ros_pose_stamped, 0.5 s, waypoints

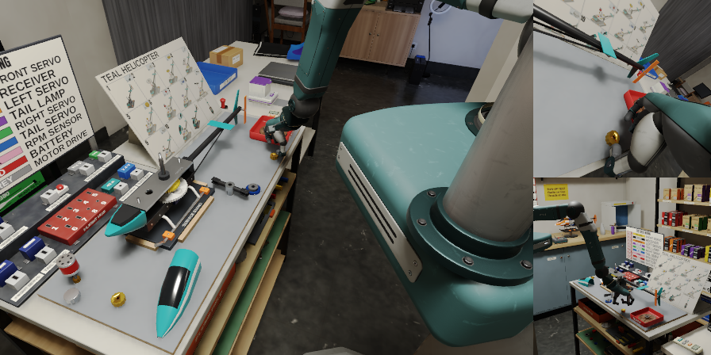R 618 161 49, 0 0 -100, 97 25 0, 30, tips 16 16 107, 16 78 107, 6 44 74. Base. Camera -188 359 604, 76 -17 -63, -18 -98 5
pose: {position: {x: 0.6178, y: 0.1614, z: 0.0487}, orientation: {x: -0.612, y: -0.791, z: 0.000, w: 0.002}}
gripper: {position: 0.0301}
thumb: {thumb_x: 0.0158, thumb_y: 0.0158, thumb_z: 0.1069}
index: {index_x: 0.0162, index_y: 0.0782, index_z: 0.1074}
middle: {middle_x: 0.0062, middle_y: 0.0436, middle_z: 0.0739}
base: {forward: 0.0000, left: 0.0000, turn_left: 0.000}

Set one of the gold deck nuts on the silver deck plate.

pose: {position: {x: 0.6204, y: 0.1561, z: 0.0340}, orientation: {x: -0.614, y: -0.790, z: 0.002, w: 0.001}}
thumb: {thumb_x: 0.0157, thumb_y: 0.0149, thumb_z: 0.1074}
index: {index_x: 0.0168, index_y: 0.0790, index_z: 0.1076}
middle: {middle_x: 0.0063, middle_y: 0.0436, middle_z: 0.0740}
base: {forward: -0.0001, left: 0.0000, turn_left: 0.000}
